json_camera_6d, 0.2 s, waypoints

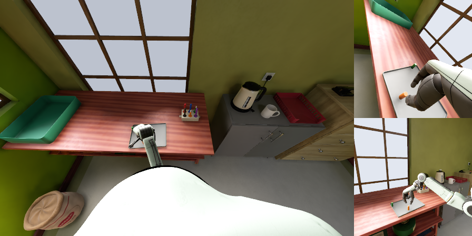R -255 149 862, 0 62 79, -61 -62 49, 14, tips 19 33 149, 20 79 150, 8 53 89, -13 48 80. Camera 1650, 0 -62 -79
{"arm": {"position": [-0.255, 0.149, 0.862], "rotation": [-0.794, 0.482, -0.372, -0.608, -0.624, 0.490], "gripper": 0.014, "thumb": [0.019, 0.033, 0.149], "index": [0.020, 0.079, 0.150], "middle": [0.008, 0.053, 0.089], "ring": [-0.013, 0.048, 0.080]}}

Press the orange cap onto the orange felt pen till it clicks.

{"arm": {"position": [-0.257, 0.154, 0.865], "rotation": [-0.793, 0.479, -0.377, -0.609, -0.625, 0.488], "gripper": 0.014, "thumb": [0.019, 0.033, 0.148], "index": [0.020, 0.079, 0.149], "middle": [0.008, 0.053, 0.089], "ring": [-0.013, 0.048, 0.079]}}
